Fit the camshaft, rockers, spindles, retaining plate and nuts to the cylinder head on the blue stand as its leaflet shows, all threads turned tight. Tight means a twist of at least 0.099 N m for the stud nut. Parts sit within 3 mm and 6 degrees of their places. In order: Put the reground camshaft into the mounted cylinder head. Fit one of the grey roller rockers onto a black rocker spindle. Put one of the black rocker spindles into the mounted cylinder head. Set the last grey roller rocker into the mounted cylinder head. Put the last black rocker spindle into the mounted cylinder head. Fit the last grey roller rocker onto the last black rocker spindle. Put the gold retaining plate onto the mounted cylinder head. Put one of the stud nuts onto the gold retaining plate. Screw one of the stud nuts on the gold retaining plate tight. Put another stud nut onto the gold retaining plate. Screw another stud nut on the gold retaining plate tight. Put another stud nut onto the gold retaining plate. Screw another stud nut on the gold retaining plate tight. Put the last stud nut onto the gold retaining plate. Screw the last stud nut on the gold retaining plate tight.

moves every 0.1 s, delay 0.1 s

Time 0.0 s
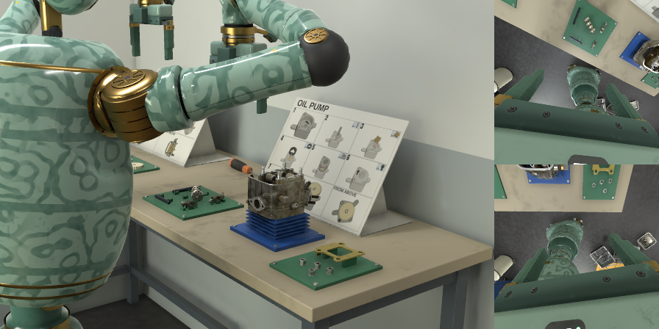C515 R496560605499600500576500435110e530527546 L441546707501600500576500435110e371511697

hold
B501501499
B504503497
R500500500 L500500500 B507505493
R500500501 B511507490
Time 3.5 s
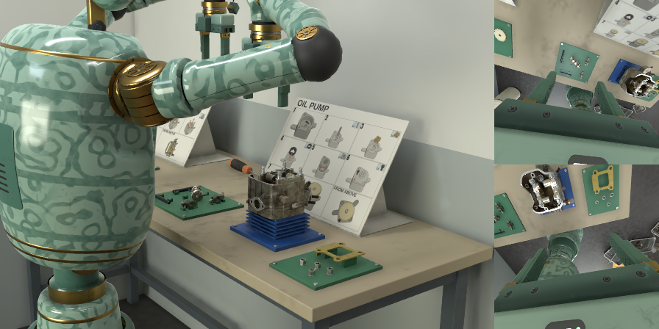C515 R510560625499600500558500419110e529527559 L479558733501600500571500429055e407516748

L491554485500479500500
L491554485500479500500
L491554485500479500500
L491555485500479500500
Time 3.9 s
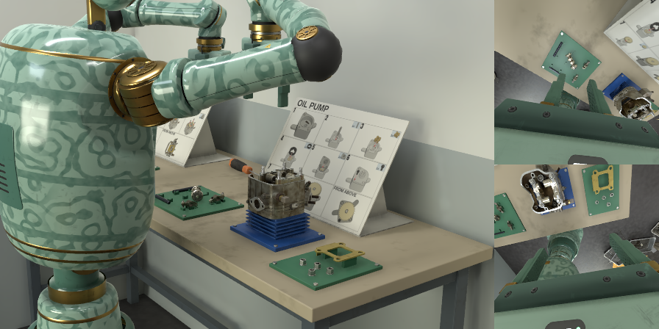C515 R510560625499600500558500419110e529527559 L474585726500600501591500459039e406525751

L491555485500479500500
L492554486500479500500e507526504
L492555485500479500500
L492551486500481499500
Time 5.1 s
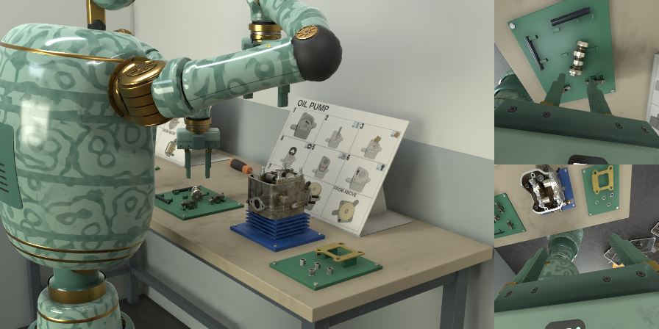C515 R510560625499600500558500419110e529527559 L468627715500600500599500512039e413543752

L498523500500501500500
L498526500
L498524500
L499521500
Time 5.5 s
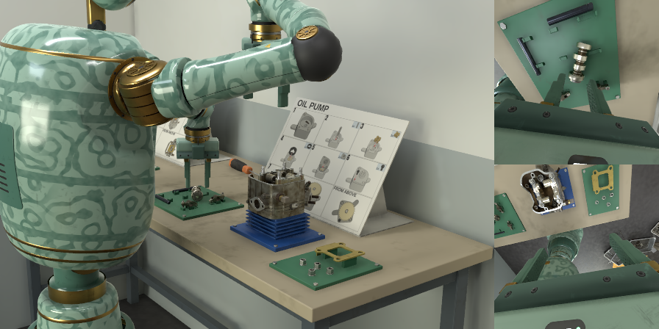C515 R510560625499600500558500419110e529527559 L468636715500600500599500511039e414550752

L499518500
L500511500
L500503500500500500500
hold
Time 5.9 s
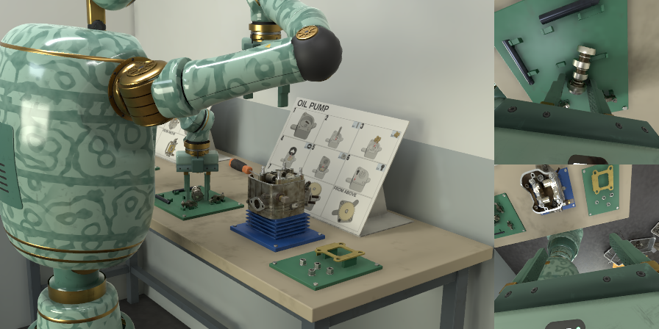C515 R510560625499600500558500419110e529527559 L468643715500600500599500511039e415554752

L499499500500500500461
hold
hold
hold
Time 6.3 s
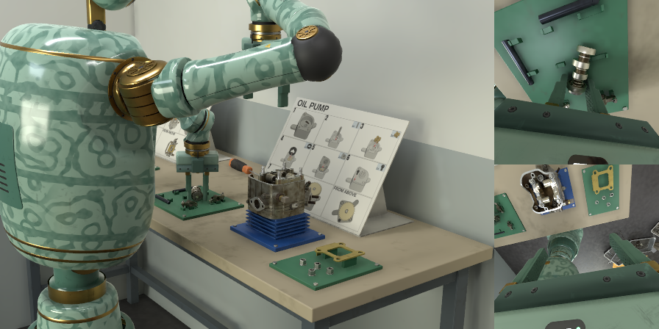C515 R510560625499600500558500419110e529527559 L468643715500600500599500511031e415554752

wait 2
L499489505
L499479511
L498472517
L497468521500501501500
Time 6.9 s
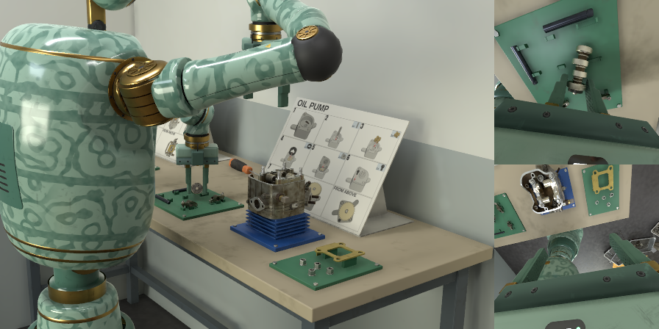C515 R510560625499600500558500419110e529527559 L467635719500600500599500511031e411549753

L497468515499504502500
L498473507498509503500
L497485503495522507500
L496496503490535511500
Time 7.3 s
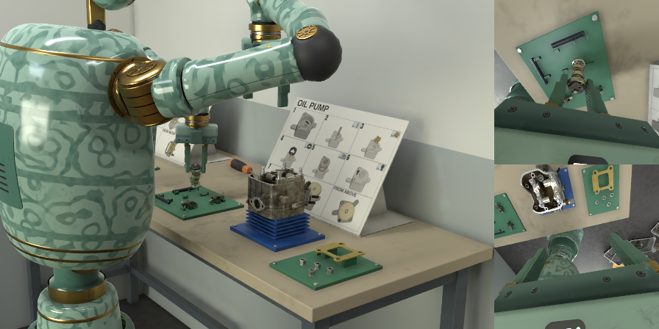C515 R510560625499600500558500419110e529527559 L466624724494600497600506493031e407543754

L494502503486543513500
L494502504482546512500
L494502504480544510500
L494501504480539508500
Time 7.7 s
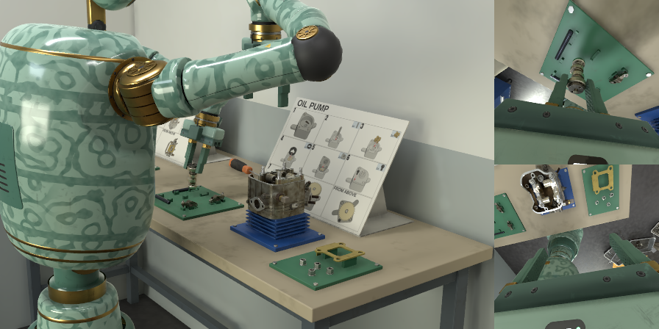C515 R510560625499600500558500419110e529527559 L463626726470594484571511431031e414549752

L496501503483530506500
L497500502488520504500
L498500501494511502500
hold
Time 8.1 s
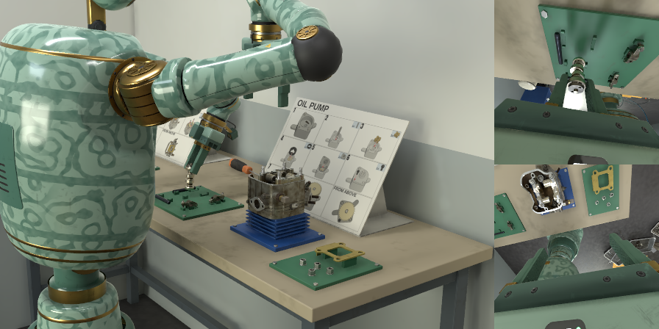C515 R510560625499600500558500419110e529527559 L462626727458588479544500410031e418553750

hold
hold
L500504500502500496500
L500508500503500493500
L499508500502500494500
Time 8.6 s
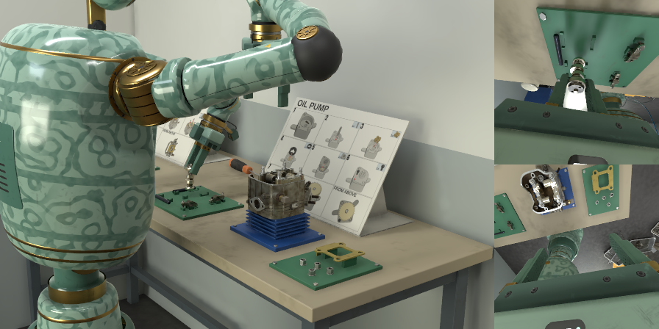C515 R510560625499600500558500419110e529527559 L462628727461590481544500410031e416554751

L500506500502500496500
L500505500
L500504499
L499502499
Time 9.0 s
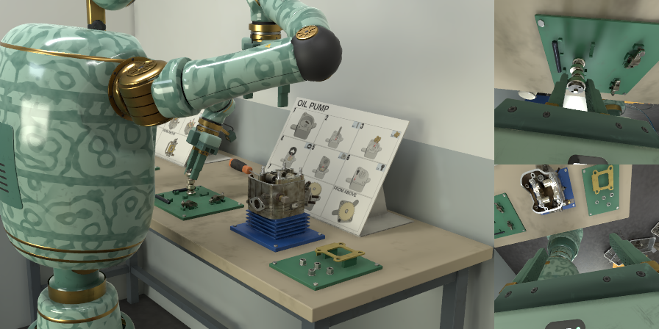C515 R510560625499600500558500419110e529527559 L462631727465592483544500410031e414555752

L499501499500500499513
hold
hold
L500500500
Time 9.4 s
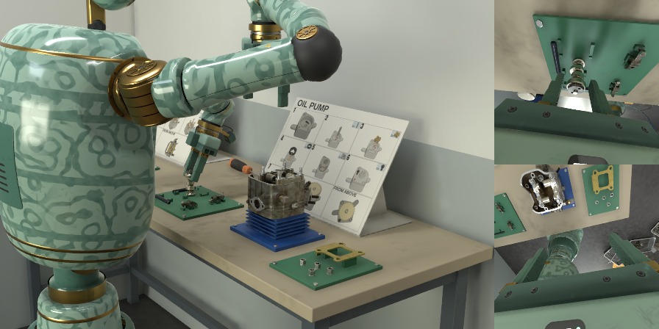C515 R510560625499600500558500419110e529527559 L462632727466593483544499410044e414556752

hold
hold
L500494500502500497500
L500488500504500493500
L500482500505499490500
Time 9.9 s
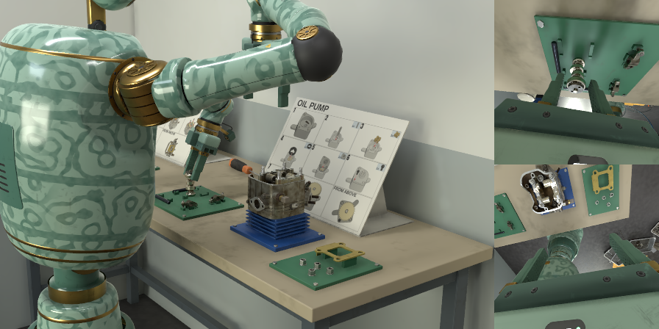C515 R510560625499600500558500419110e529527559 L462629727471595486544500410044e411554753

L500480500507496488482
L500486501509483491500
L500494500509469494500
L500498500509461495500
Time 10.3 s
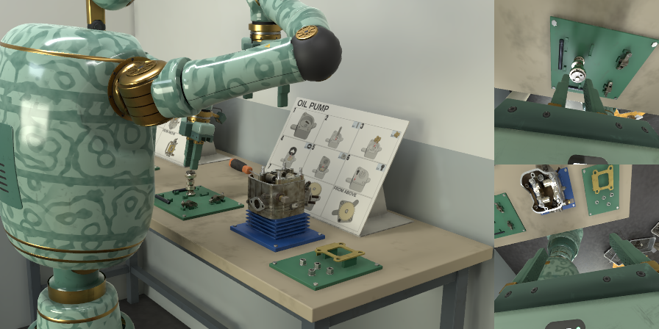C515 R510560625499600500558500419110e529527559 L463623727487599493565503424026e404549755

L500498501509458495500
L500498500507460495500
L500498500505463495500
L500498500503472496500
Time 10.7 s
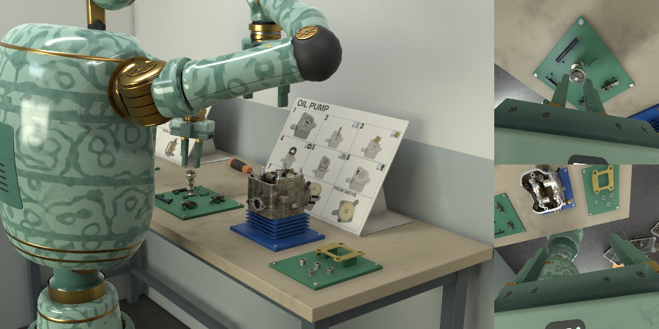C515 R510560625499600500558500419110e529527559 L463623728497600498597503475026e401546756

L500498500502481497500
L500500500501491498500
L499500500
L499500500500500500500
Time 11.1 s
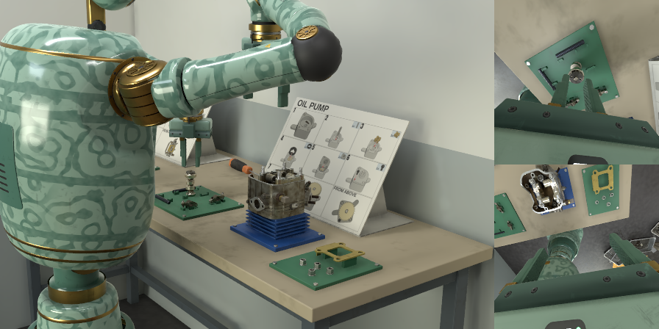C515 R510560625499600500558500419110e529527559 L463622728500600500600500493026e399545756

hold
L500500499500500500489
L500504499501499500500
L499509499501499501500
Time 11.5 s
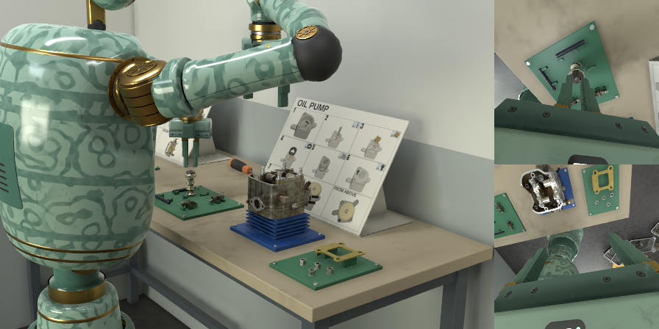C515 R510560625499600500558500419110e529527559 L463623727500600500600500493015e400546756

L499510500
L499508500
L500504500
hold
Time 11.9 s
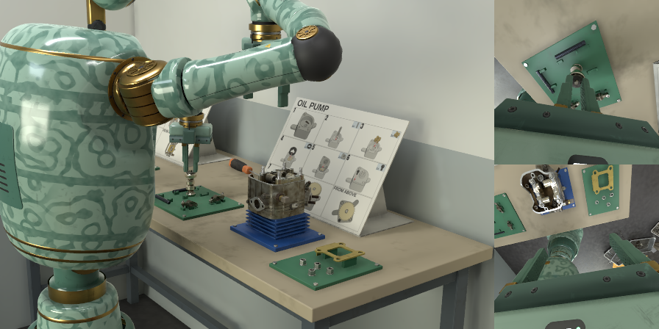C515 R510560625499600500558500419110e529527559 L463626727500600501600500494015e401547756

L499503500
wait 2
L499502500
L499501500500500500485
hold
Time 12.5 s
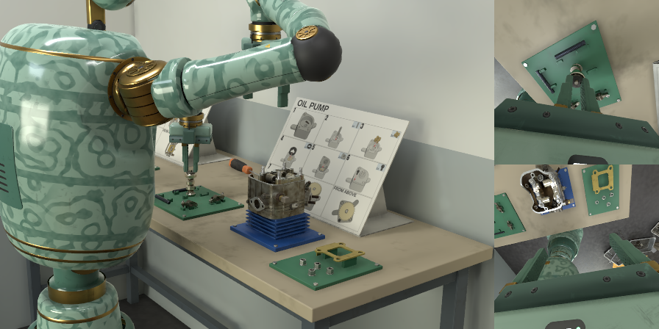C515 R510560625499600500558500419110e529527559 L463626727500600500600500494006e400547756

hold
hold
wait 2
L499489499500503501500
L500478499500508500500
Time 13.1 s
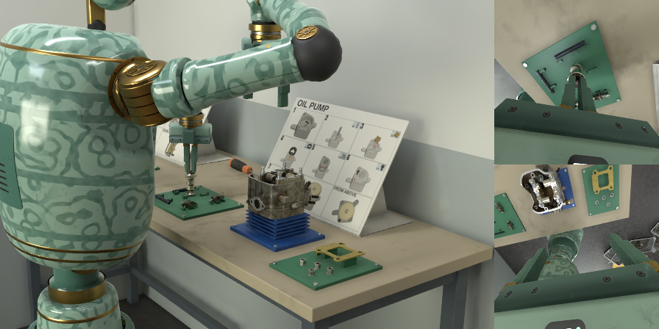C515 R510560625499600500558500419110e529527559 L462626727500600500600500493006e400546756

L505475495499517500500
L508479491499527500500
L513485486500537500500
L516492483499543500500
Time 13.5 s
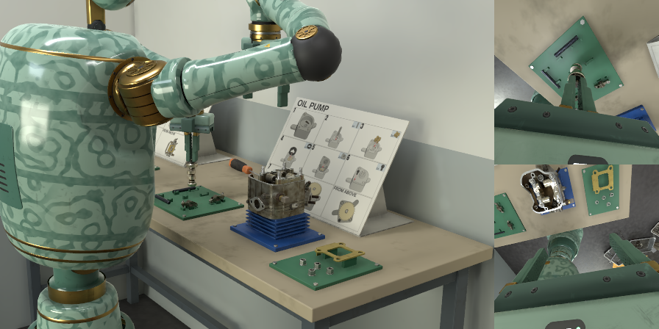C515 R510560625499600500558500419110e529527559 L465616725500600500592500462006e403543755

L516496482497539498500
L516497482494531494500
L515500483489517490500
L514502483484505487500
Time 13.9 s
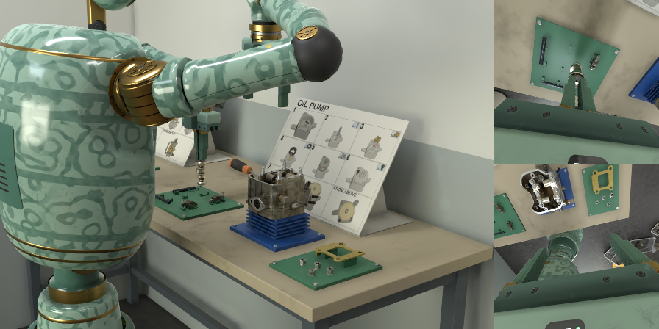C515 R510560625499600500558500419110e529527559 L472615717505600493560491420006e406548755

L514502484482500487500
L514501484482499487500
L514501483482499486500
L513501483482499486500
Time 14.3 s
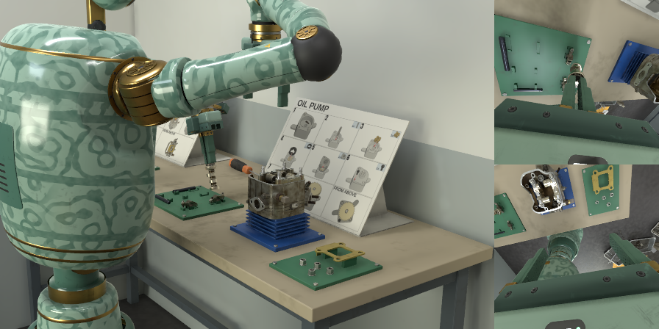C515 R510560625499600500558500419110e529527559 L479616709523592467554460426006e399557756

L513501484482499487500
L514500484482499487500
L514499484482500487500
L513499484481500486500
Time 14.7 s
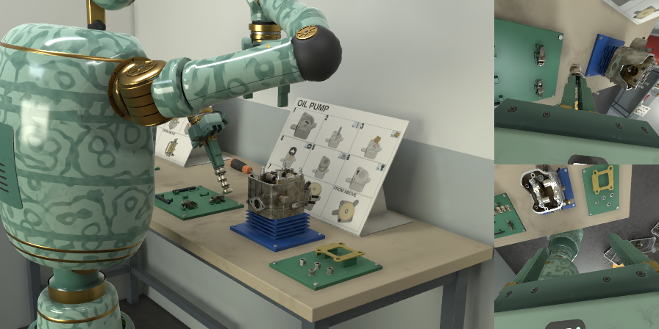C515 R510560625499600500558500419110e529527559 L485616702540573445543432440006e394567754

L513499484481499486500
L513499485481499487500
L513498485481499487500
L512498485482499487500
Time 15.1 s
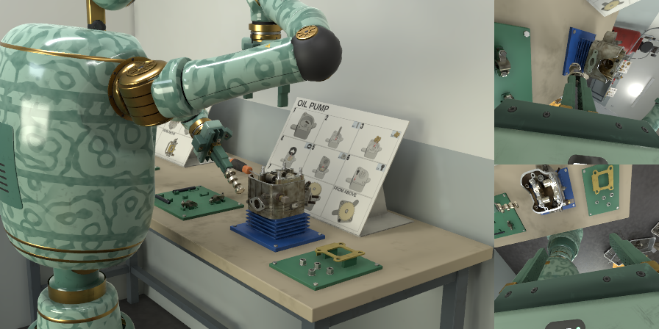C515 R510560625499600500558500419110e529527559 L491616696551546428527411462006e392581750

L512497485482499486500
L512497486482500486500
L511498487483500487500e503543468
L509498488484499489500e504542464
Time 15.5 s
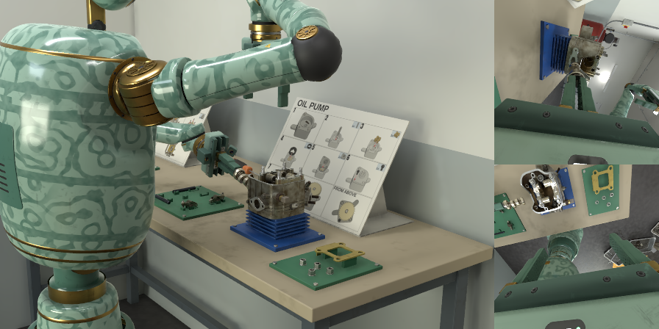C515 R510560625499600500558500419110e529527559 L497615689558511419506401491006e393598739

L507498491488499491500e504531470
L505498494492500494500e505519479
L502499497496500497500
hold
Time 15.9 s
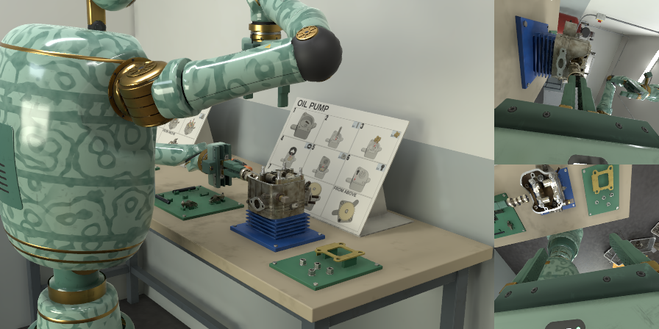C515 R510560625499600500558500419110e529527559 L499615687559495419497400504006e395608729

hold
hold
hold
L500498499
L500498498
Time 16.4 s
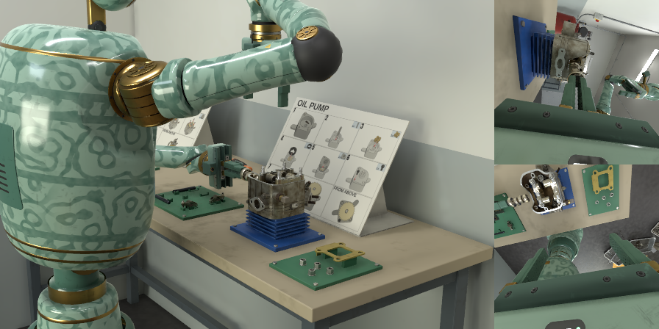C515 R510560625499600500558500419110e529527559 L499615687559495419497400504006e395608729

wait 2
L499499500
hold
L502498496498500499500
L507497489497501498500e508509487
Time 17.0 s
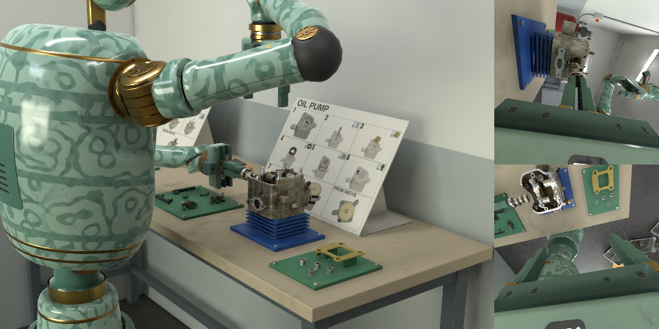C515 R510560625499600500558500419110e529527559 L499615686559494419497400504006e395608729

L510498484e511512482
L512499482499500500500e511511481
L512499482e511508483
L512499482
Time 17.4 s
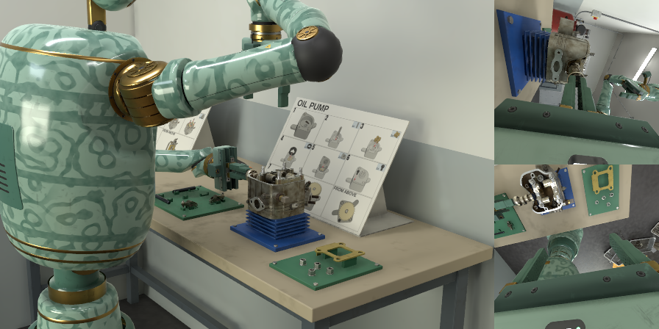C515 R510560625499600500558500419110e529527559 L504614679558492419496400507006e400613721

L512499483
L513499483
L512499483
L511499483
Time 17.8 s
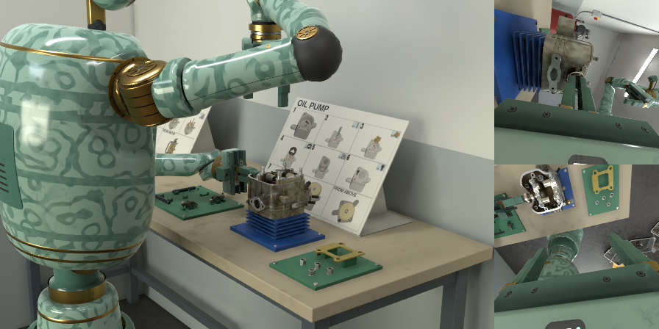C515 R510560625499600500558500419110e529527559 L510614672558492419495400507006e406613717

L508499487
hold
L500499499
hold
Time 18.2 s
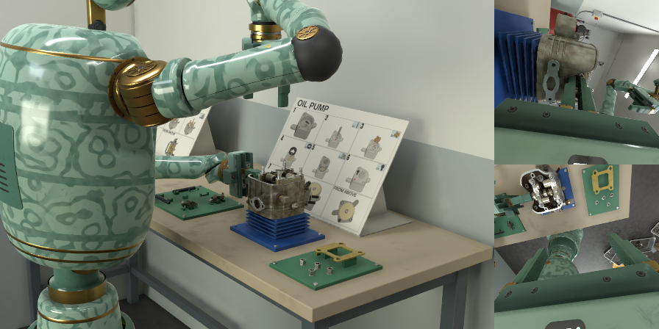C515 R510560625499600500558500419110e529527559 L513614667558492419496400507006e408614715

hold
L500499499
L501499497
L503499496
L503499495
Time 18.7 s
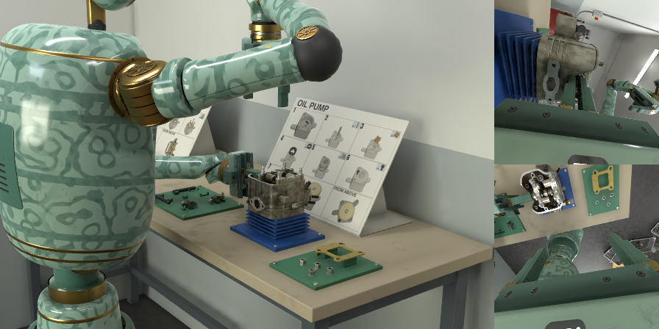C515 R510560625499600500558500419110e529527559 L513614667558492419496400507006e409614714

L503499495
L503499495
L503499495500500499500
L500499500
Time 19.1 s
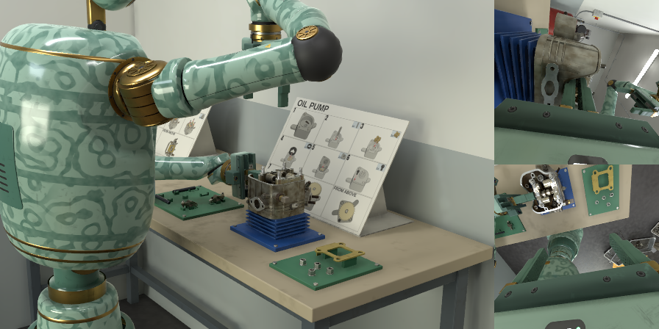C515 R509560625499600500558500419110e529527559 L515614665559492419495400507006e410614713

hold
L500499500499500500500
hold
hold
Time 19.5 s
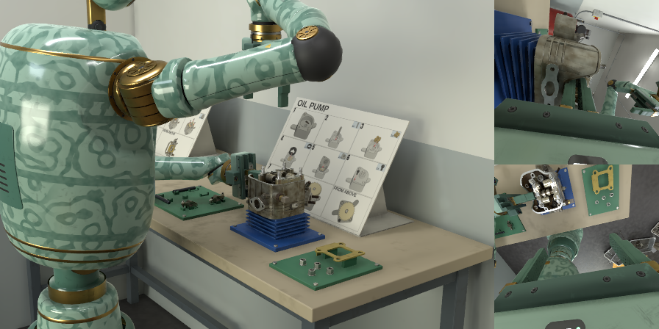C515 R510560625499600500558500419110e529527559 L515614665558491419495400507006e410614713

hold
L499499499503500502500
L499499499506500504500
L499500500506500504500
L500500501505500504500
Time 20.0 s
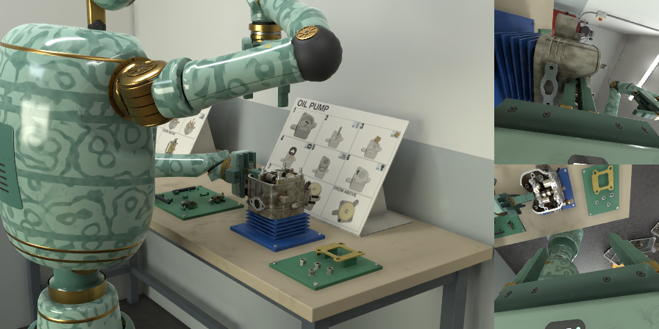C515 R510560625499600500558500419110e529527559 L515614665559498419499400501006e410612717

L501499499504500502500
L501500497502500501500
L502500496
L503499496
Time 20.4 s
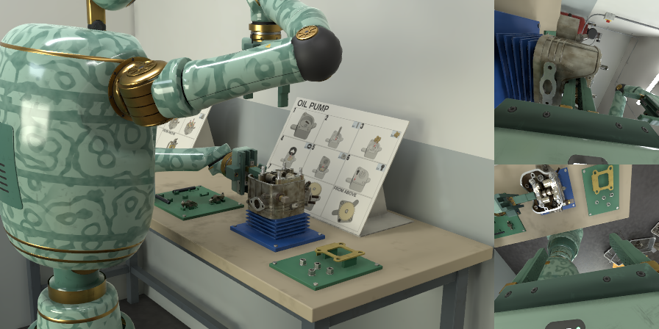C515 R510560625499600500558500419110e529527559 L515614664559503419502400497006e411611718

L503499496
L502500496
L502500496
hold
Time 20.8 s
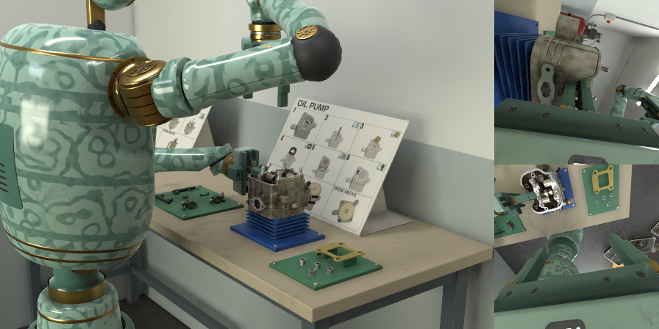C515 R509560625499600500558500419110e529527559 L516614663559503419502400497006e412611718

hold
L500500498504500503510
L500500500507500505506
L499502501507500505500
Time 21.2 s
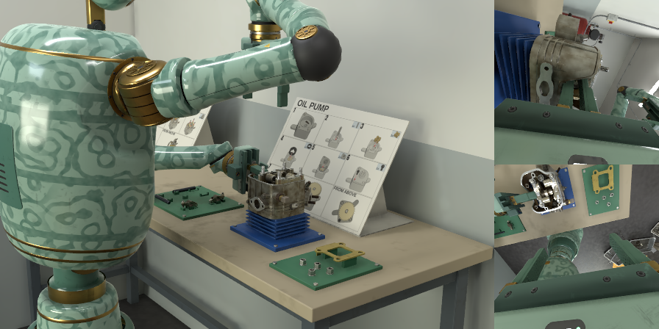C515 R509560625499600500558500419110e529527559 L516614663559510420506400492012e412608721

L499501501506500504500
L499501501504500503500
hold
hold
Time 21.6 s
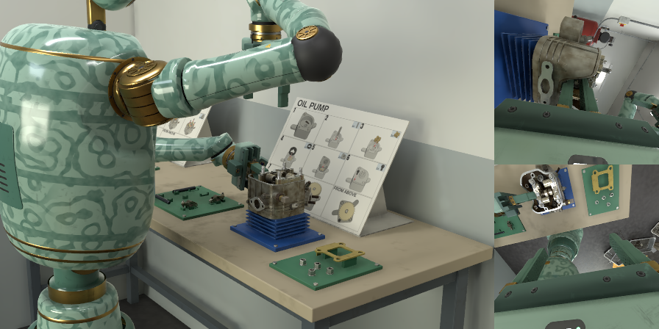C515 R510560625499600500558500419110e529527559 L516614664558517420510401487012e413606725

hold
hold
hold
L499500501
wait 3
R497503506500509500460 L496498506
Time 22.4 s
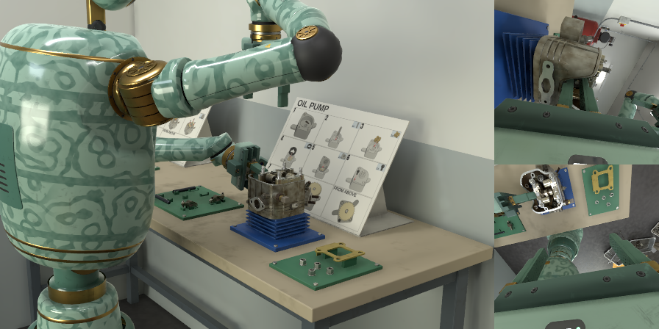C515 R510560625499600500558500419110e529527559 L515614664558517420510401487012e413606725

R495508512500521500460 L491497513
R493512520500532500460 L484495521
R490515525500540500460 L481492525502501500500
R489517527500545500500 L483490524509501501500
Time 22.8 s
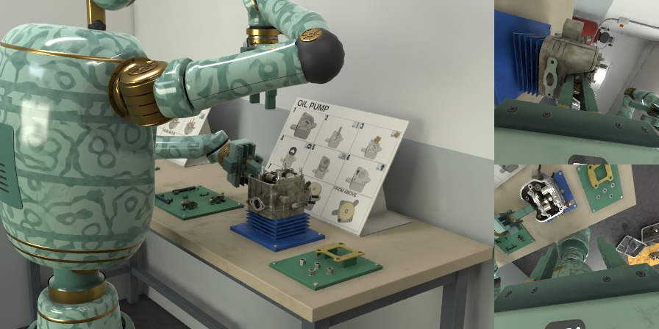C515 R507564631499600499524499403053e532530569 L510613671558517421510402486012e406604730

R489517528501548500500 L485488520516502502500
R489518529501549500500 L487486517520504503500
R489518529501549500500e503521536 L488485516523505504500
R489518529501548500500e501524536 L488486516523505504500
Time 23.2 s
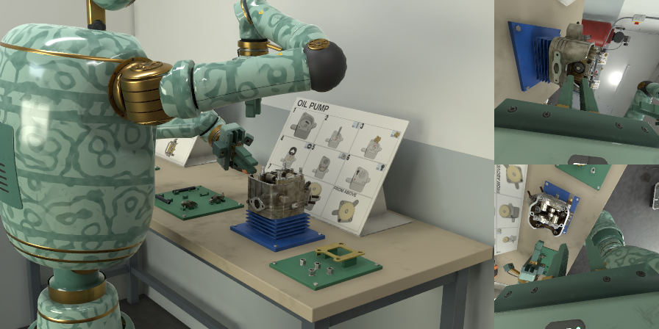C515 R503572644499600499453499412032e534538585 L504607679554538425512408462012e405590742

R489518529501549500500e499524534 L487486518523505505500
R488518529501549500500e496524534 L484490521521505507500
R488518529501549500500e494521532 L479495525519504509503
R489518529500549500500e493516530 L474502529517502511500
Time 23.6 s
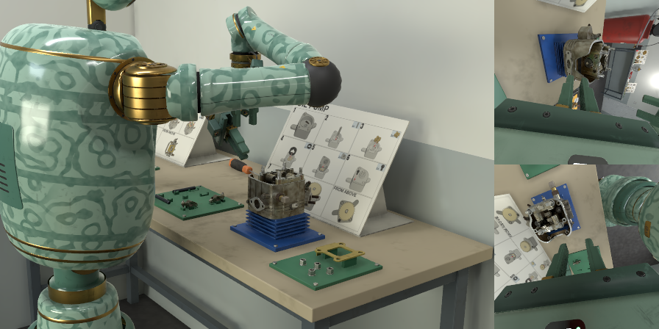C515 R498580657499600500406499466032e533548600 L498603688545565439516427433012e406575750

R489518529500549500500e492511528 L470508533516500513500
R489518529501548500500e490512527 L465514537515497515500
R489519529501549500500e489513526 L461518541514495515500
R489520530500549500500e488511526 L460521543513493515500
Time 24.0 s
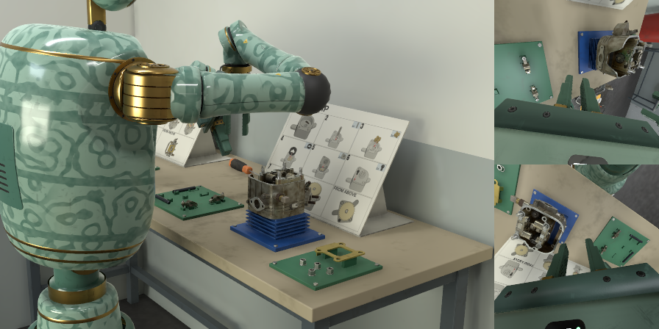C515 R493589670499600500408499539032e528553612 L484607703532585458530449419015e398565754

R490523532500549500500e486511526 L459522544514493516500
R492525533501549500500e485514524 L459521544514493515500
R493528534501549499500e483515525 L459521543514492514500
R493531535500548499500e481514525 L461520540514492513500
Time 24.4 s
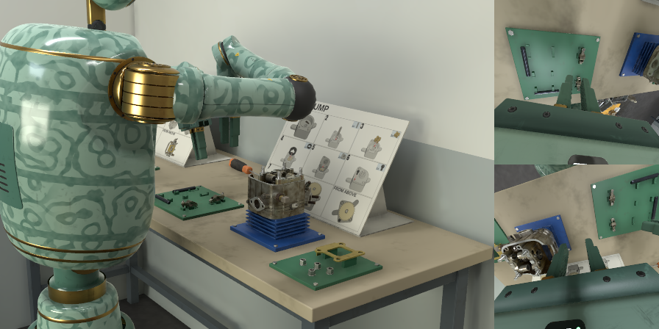C515 R489599684499600500460500592032e521559624 L467617723515597480548475416015e388561756

R493533536500548500500e479513525 L465518536513493512500
R494534537501549500500e477512525 L473513528510495509500
R495534537501548500500e475510525 L482509519507497506500
R495532535501545500500e472510524 L490505509504498503500
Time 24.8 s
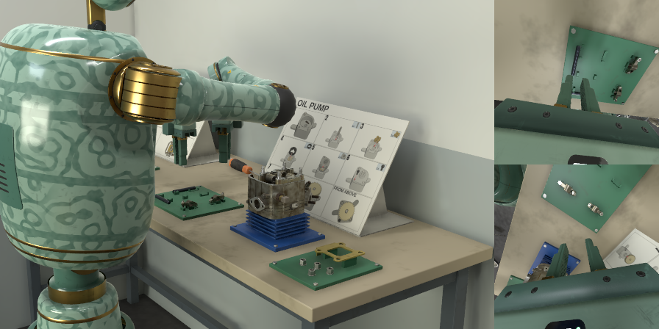C515 R487614701499600499533501595032e511564636 L453624737502600498558497419015e382560757

R495529532501542499500e471510522
R496522524501533499500e476508517
R498515516501522499500e483503511
R500508508501511500500e492499505
